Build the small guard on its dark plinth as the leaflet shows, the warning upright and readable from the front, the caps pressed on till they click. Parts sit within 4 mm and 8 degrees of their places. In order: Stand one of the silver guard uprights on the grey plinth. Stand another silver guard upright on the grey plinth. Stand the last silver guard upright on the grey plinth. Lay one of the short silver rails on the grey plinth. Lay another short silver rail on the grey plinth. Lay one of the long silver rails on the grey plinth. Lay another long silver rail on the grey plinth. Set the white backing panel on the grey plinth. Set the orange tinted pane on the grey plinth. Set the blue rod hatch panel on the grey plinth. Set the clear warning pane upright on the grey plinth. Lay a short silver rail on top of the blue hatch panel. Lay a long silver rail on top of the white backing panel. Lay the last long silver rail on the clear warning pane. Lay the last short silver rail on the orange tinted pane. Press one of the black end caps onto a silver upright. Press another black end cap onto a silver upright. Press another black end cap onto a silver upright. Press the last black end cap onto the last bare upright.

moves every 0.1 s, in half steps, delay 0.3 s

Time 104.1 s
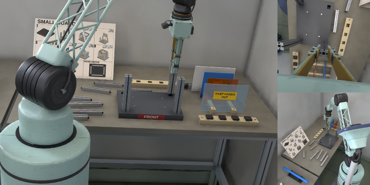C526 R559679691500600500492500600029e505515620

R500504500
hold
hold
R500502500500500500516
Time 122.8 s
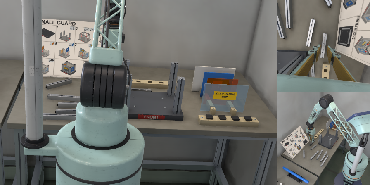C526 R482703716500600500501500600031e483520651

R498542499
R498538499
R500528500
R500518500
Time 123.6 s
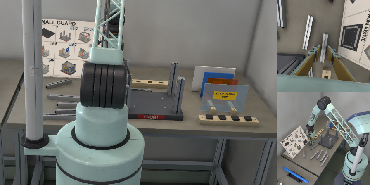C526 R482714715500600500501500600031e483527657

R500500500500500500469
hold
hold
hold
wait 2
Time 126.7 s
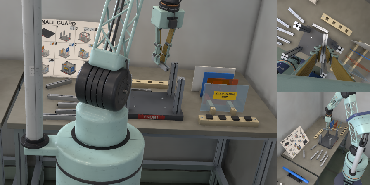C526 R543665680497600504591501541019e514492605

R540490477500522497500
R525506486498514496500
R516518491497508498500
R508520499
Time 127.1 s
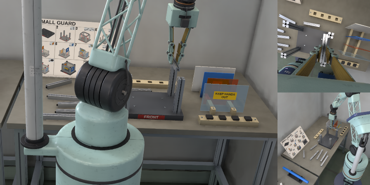C526 R557660672498600506599501515019e518489597

R503516500
R500508500501500498500
hold
hold
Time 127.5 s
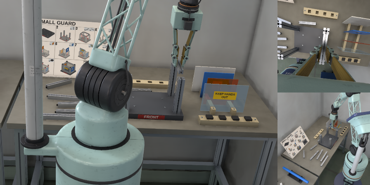C526 R561662670499600505600501508019e521490598

hold
hold
hold
hold
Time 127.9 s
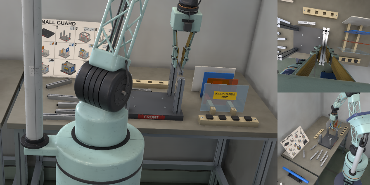C526 R561663670500600505600500508019e521490598

R500502500
R500504500
R500506500
R500508500
R500506500
R500504500
R500502497
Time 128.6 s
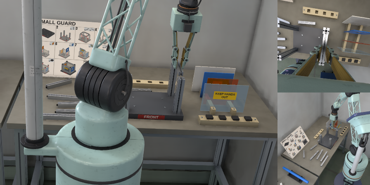C526 R561664670499600505600500508019e521491599

R500504497498500499500
R501504498496500499500
R500506500494500501500
R500508503494500501500
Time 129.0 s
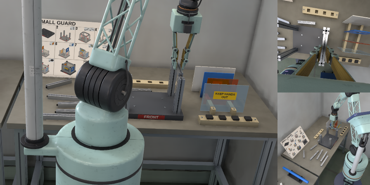C526 R561665670500600505600500508019e522491599

R500510503496500499500
R500512503
R499514502498500499500
R500516500
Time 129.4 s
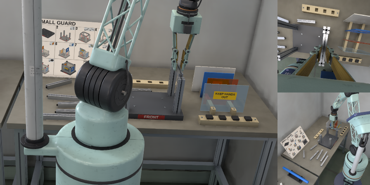C526 R561667670499600502600501508019e522492602

R500514500
R500508500
hold
hold
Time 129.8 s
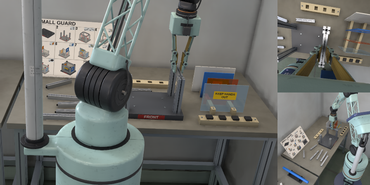C526 R561670670500600500600500508019e523494605

R500516500
R500536500
R500562500
R498578499
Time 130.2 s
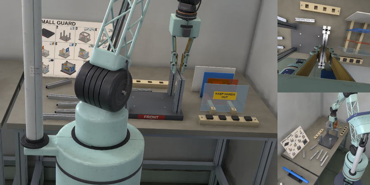C526 R561671670500600500600500508019e524494605

R500588500
R500588500
R500582500
R498576499
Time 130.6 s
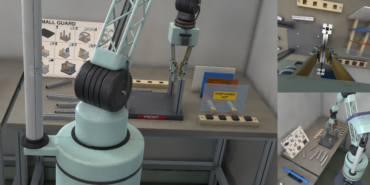C526 R561683670500600500600500508019e528500614

R498558499
R500540500
R500522500
R500514500
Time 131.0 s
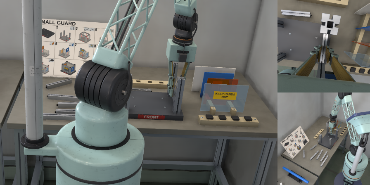C526 R561702670499600500600501508019e536510626

hold
R500502500
hold
hold
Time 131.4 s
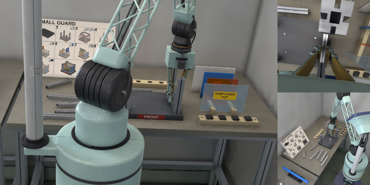C526 R561708670500600500600500508019e538514630

R500502500500500500511
hold
hold
hold
hold
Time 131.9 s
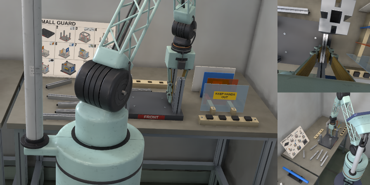C526 R561708670500600500600500508019e538514630

hold
R500486500
R500472500
R500462500
R500464500
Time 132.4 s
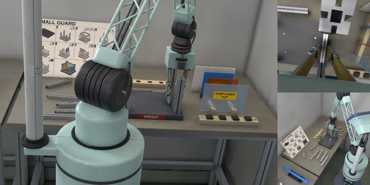C526 R560708670500600500600500508030e538515631

R500474500
R500486500
R502494501
hold
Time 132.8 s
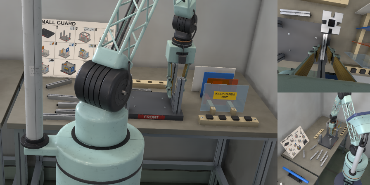C526 R560700670500600501600500508030e535510626

hold
hold
B500503500
B500508500
B500516500
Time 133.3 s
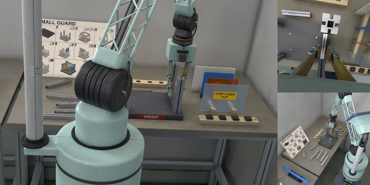C526 R561699670500600500600500508030e535509624

B500525500
B500533500
B500540500
B500547500
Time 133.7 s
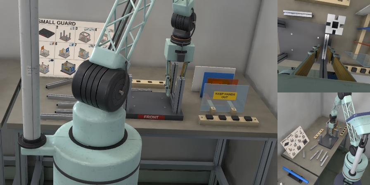C526 R557699670500600500600500508030e531509624

B500553500
B500558501
B500561501
B500564500
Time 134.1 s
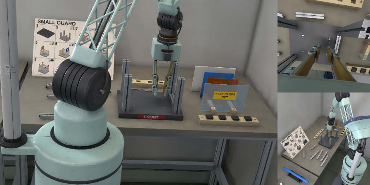C526 R541699668500600500600500508030e515509623

B500566500
B500566500
B500566500
R500500500 B500564500
